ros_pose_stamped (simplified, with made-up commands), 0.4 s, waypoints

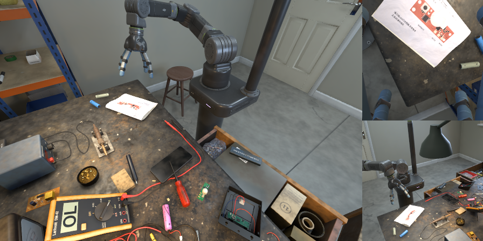R 387 -164 160, 30 18 -94, 50 -87 0, 150, tips 0 -86 147, 87 0 146, 0 86 147, -83 0 147. Camera 611 532 532, -41 -58 -70, -82 57 1
pose: {position: {x: 0.3872, y: -0.1641, z: 0.1599}, orientation: {x: -0.951, y: -0.255, z: -0.169, w: 0.047}}
gripper: {position: 0.1501}
thumb: {thumb_x: 0.0000, thumb_y: -0.0862, thumb_z: 0.1466}
index: {index_x: 0.0865, index_y: 0.0000, index_z: 0.1464}
middle: {middle_x: 0.0004, middle_y: 0.0861, middle_z: 0.1468}
ring: {ring_x: -0.0826, ring_y: -0.0001, ring_z: 0.1475}

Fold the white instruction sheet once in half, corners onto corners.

finished: true
